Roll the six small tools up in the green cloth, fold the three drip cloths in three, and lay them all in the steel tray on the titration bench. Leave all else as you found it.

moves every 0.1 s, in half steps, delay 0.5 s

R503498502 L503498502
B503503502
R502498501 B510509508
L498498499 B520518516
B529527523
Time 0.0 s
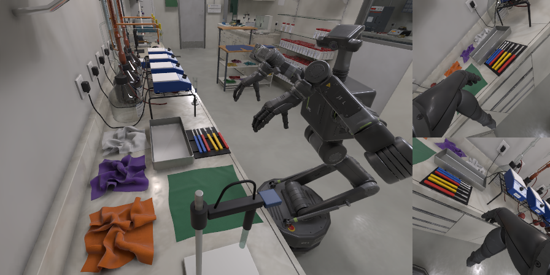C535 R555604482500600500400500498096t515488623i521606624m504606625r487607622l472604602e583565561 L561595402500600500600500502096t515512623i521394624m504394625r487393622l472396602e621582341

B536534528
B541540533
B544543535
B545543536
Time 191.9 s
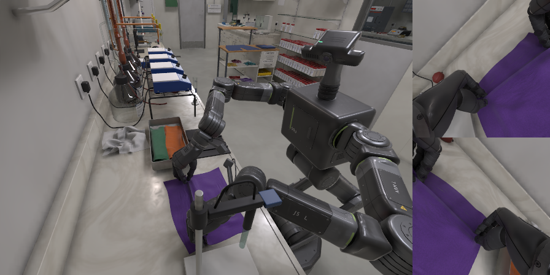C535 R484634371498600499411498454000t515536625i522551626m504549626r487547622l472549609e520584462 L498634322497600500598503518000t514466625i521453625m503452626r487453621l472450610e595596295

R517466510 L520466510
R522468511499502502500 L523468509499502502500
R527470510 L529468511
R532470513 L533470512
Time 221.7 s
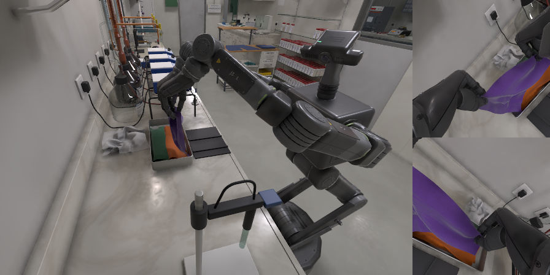C535 R463594438501600500403501474003t515533625i521551626m503551626r487547622l472549610e528570507 L476578392499600500600501499000t515463626i522451625m504452626r487453622l472451609e557562346

R504530532 L481518533499502504500e491504533
R505528528 L482518529e494504533
R504528522e509512521 L483522524500502503500e491508530
R504530518e509508519 L483522520e494506525
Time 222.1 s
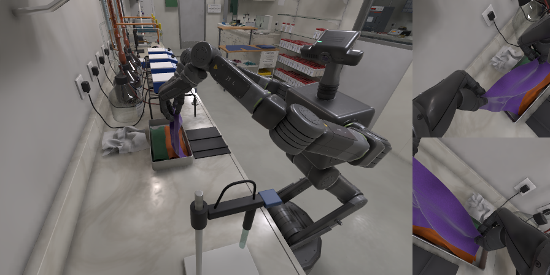C535 R463600443500600500403501474003t515533625i521551626m503551626r487547622l472549610e529574512 L473582397497600500600503498000t515463626i522451625m504452626r487453622l472451609e556564349

R504528515 L482524519502500504500e495504524
R505530513501500498500 L480526515501500506500e491514523
R505528511 L479526512499502504500
R503530507500500497500 L481526506500502503500
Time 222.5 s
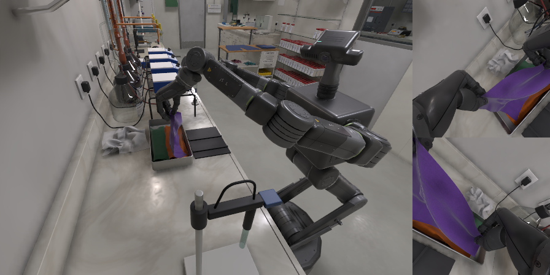C535 R463607451500600500403500474003t515533625i521551626m503551626r487547622l472549610e532578519 L468587405496600500600504497000t515463626i522451625m504452626r487453622l472451609e554565356

R496530499501500496500 L482524502501502506500
R486528495502500497500 L483522496501502506500
R480526490502500497500 L485518494501502506500
R477524491501500496500 L485518494501502506500
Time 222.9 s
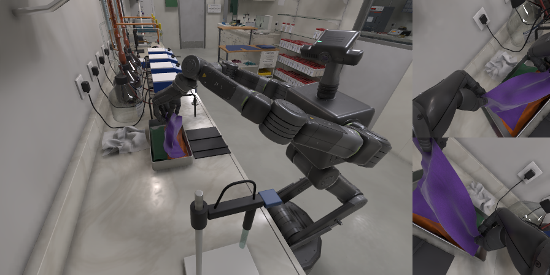C535 R463614455501600500404501474003t515533625i521551626m503551626r487547622l472549610e534580523 L463592409493600500600507496000t515463626i522451625m504452626r487453622l472451609e552567361

R479520492 L487518493
R482518494501500498500 L490516493500500503500
R485512494501500498500 L495514494500500503500
R489508495 L496512495500500503500
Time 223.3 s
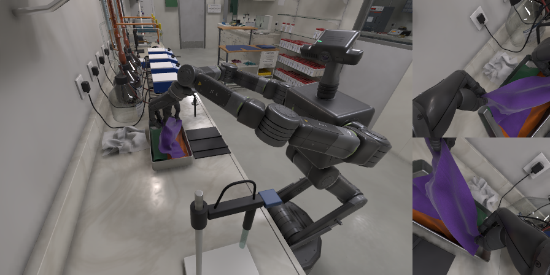C535 R462621456503600501404504474003t515533625i521551626m503551626r487547622l472549610e533583522 L458598410490600501599510495000t515463626i522451625m504452626r487453622l472451609e551571363

R495502497
hold
L504496498
hold
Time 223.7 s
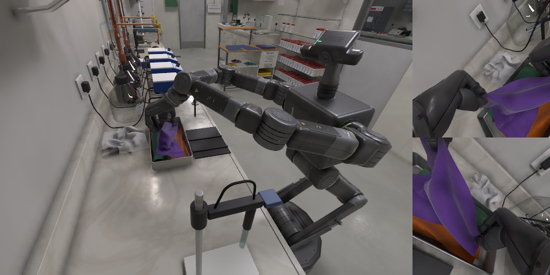C535 R456627454506600502404506474003t515533625i521551626m503551626r487547622l472549610e530585518 L454603409488599501599512494000t515463626i522451625m504452626r487453622l472451609e550574363

hold
hold
L515492503
L527486507500500497500
L536482511499500494500
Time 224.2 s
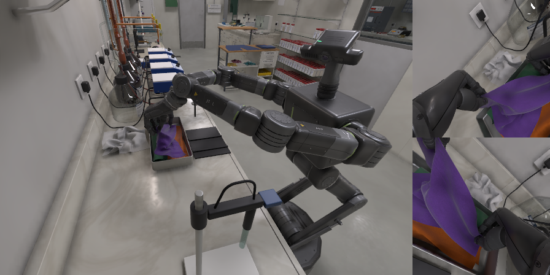C535 R455628454507600502404507474003t515533625i521551626m503551626r487547622l472549610e529585517 L454605408487599501599513494000t515463626i522451625m504452626r487453622l472451609e549575363

L543482516501498496500
L546486515501498496500e509480484
L546490511499498494500e508482486
L548494512499498494500
L546504511501498496500
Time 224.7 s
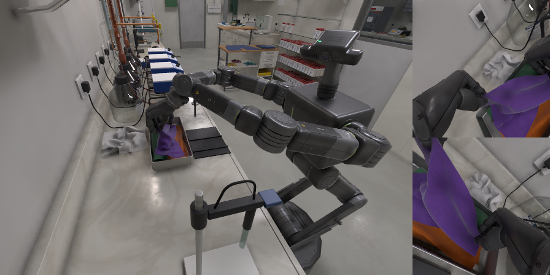C535 R455628454507600502404507474003t515533625i521551626m503551626r487547622l472549610e529585517 L456604409488599501599513494000t515463626i522451625m504452626r487453622l472451609e550574361

L546506511500496497500
L546512511500496497500
L543514511501498496500
L540516509501498496500
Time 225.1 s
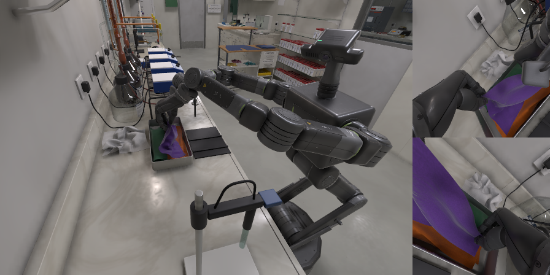C535 R455628454507600502404507474003t515533625i521551626m503551626r487547622l472549610e529585517 L464601412490600501599510495000t515463626i522451625m504452626r487453622l472451609e552570358

L535520506500498497500
L532524503500498497500e504500488
L532528501500498497500
L528528498
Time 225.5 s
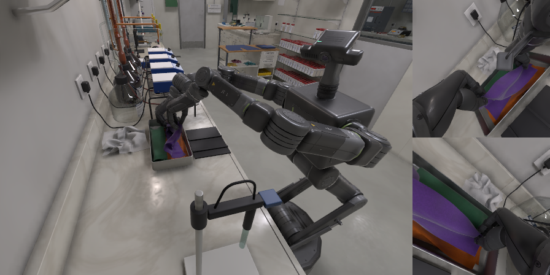C535 R455628454507600502404507474003t515533625i521551626m503551626r487547622l472549610e529586517 L474602415493600500600507497000t515463626i522451625m504452626r487453622l472451609e553569353

L524528497501498498500
L517520497
L510510497
hold
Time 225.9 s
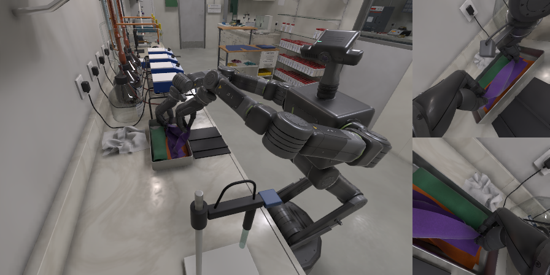C535 R455628454507600502404507474003t515533625i521551626m503551626r487547622l472549610e529586517 L482608417496600500600504499000t515463626i522451625m504452626r487453622l472451609e553570350

L503498500
hold
L503496500
L496484499
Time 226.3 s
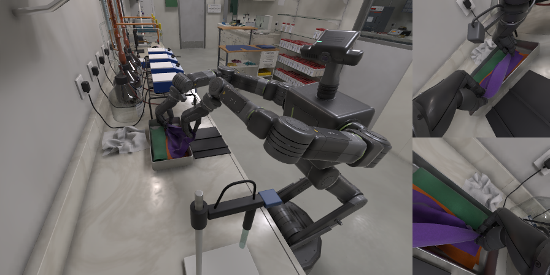C535 R455628454507600502404507474003t515533625i521551626m503551626r487547622l472549610e529586517 L487614417496600501600504501000t515463626i522451625m504452626r487453622l472451609e553572348

L487472501499502502500
L480462500
L473456500500502503500
L468454499501502506500
L464458499501502506500
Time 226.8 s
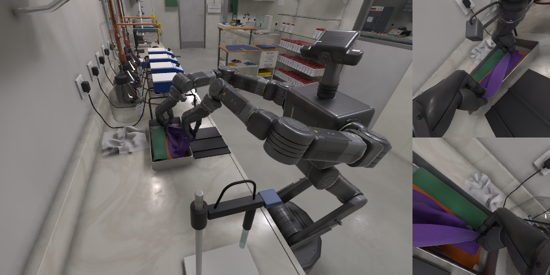C535 R455628454507600502404507474003t515533625i521551626m503551626r487547622l472549610e529586517 L487614417497600500600503501000t515463626i522451625m504452626r487453622l472451609e553572347

L461462499501502506500
L458466497501502506500
L455468497500502507500
L451470497500502507500e498496540
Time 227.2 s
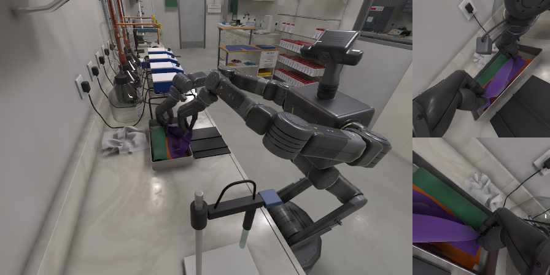C535 R455628454507600502404507474003t515533625i521551626m503551626r487547622l472549610e529586517 L484608418496600500600504500000t515463626i522451625m504452626r487453622l472451609e553570351

L449476493501504508500e498498538
L451484489501504508500
L452498485500502507500
L454506482500502507500
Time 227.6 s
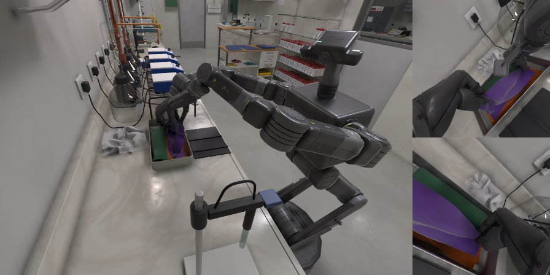C535 R455628454507600502404507474003t515533625i521551626m503551626r487547622l472549610e529586517 L473599418492600501600508498000t515463626i522451625m504452626r487453622l472451609e552568357

L462516480500502507500
L471522479501502506500
L485528477
L497534476500500500500
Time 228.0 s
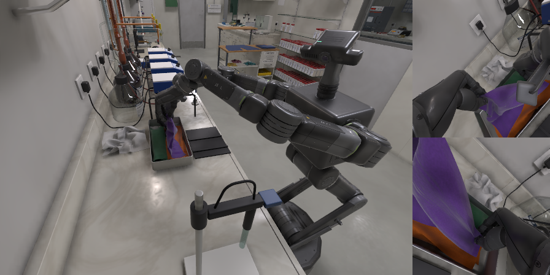C535 R455628454507600502404507474003t515533625i521551626m503551626r487547622l472549610e529586517 L462595417488599501599512495000t515463626i522451625m504452626r487453622l472451609e551568365

L504534474
L509532477500500497500
L516522484501500496500
L525514493501498496500
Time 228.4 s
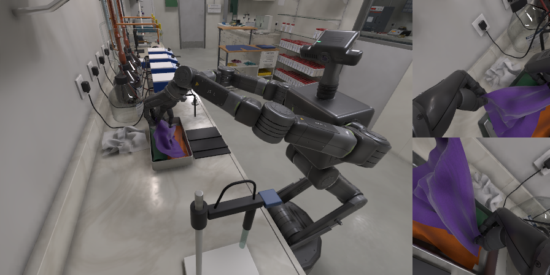C535 R455628454507600502404507474003t515533625i521551626m503551626r487547622l472549610e529586517 L453597413484599501598516494000t515463626i522451625m504452626r487453622l472451609e550572369

L533508499499496494500
L542504503500496493500e505490479
L548504505500496493500e507486476
L546506504500496493500
